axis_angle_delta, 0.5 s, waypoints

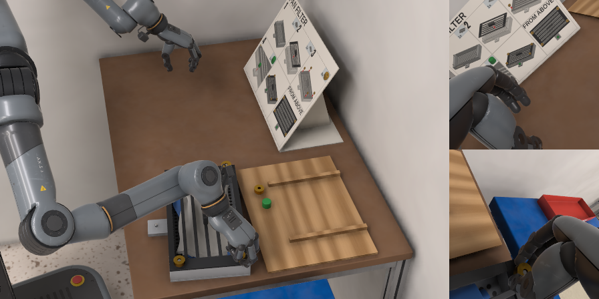R 452 -510 62, 0 0 -100, 39 -92 0, 15, tips 20 29 123, 25 59 124, 6 62 124, -14 43 56. L 572 131 155, -1 2 -100, -95 32 2, 46, tips 17 -16 124, 26 -78 125, 6 -78 125, -15 -78 121. Base. Camera -22 -1447 1307, 32 68 -66, 90 -43 -1

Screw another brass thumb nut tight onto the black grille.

right position: -0.2 -0.1 0.4; rotation: 0.00 0.00 1.00 6.9; gripper: 1.6; thumb: 0.0 -0.1 0.0; index: 0.0 0.1 0.0; middle: 0.0 0.1 0.0; ring: 0.0 0.0 0.0
left position: 0.0 0.0 0.1; gripper: 4.6; thumb: 0.0 0.1 0.0; index: 0.0 0.0 0.0; middle: 0.0 -0.1 -0.1; ring: 0.0 0.0 0.0
base: 0.0 0.0 0.0
